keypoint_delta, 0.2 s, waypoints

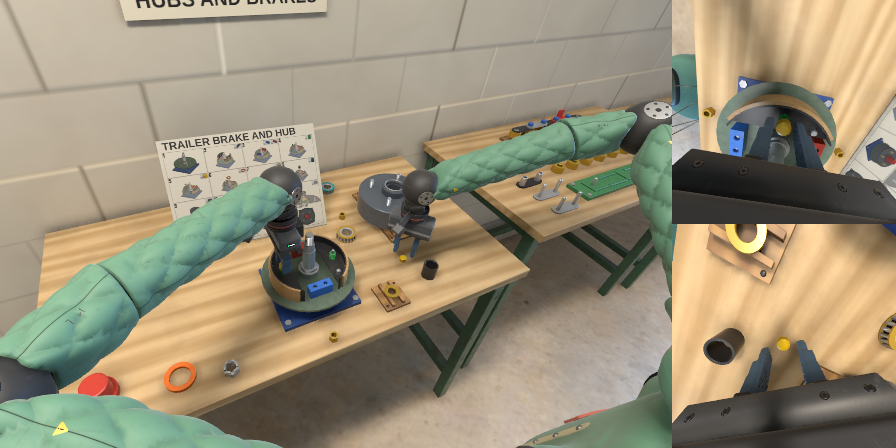R 231 714 727, 0 100 1, -92 0 38, 36. L -83 638 590, 0 100 -1, -44 1 90, 28. Base. Camera 757, 4 66 75, 100 -6 0

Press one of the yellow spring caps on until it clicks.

R500500500 L501494500496500505502500494 B500500500
